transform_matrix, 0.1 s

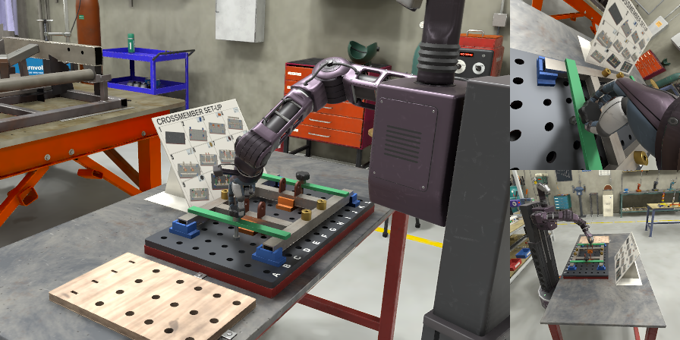R 490 57 97, 0 0 -100, 87 -49 0, 28, tips 8 19 104, 21 60 105, 4 60 105, -8 36 47, -18 35 42. Base. Camera -428 854 588, 70 -65 -31, -67 -74 3
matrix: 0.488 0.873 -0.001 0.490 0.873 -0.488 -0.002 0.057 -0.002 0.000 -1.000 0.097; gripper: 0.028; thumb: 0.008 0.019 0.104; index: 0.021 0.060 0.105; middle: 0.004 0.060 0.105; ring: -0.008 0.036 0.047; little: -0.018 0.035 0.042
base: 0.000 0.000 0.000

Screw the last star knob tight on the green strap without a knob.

matrix: 0.473 0.881 -0.002 0.491 0.881 -0.473 -0.001 0.057 -0.002 -0.001 -1.000 0.097; gripper: 0.016; thumb: 0.008 0.017 0.104; index: 0.021 0.061 0.105; middle: 0.004 0.061 0.105; ring: -0.009 0.036 0.047
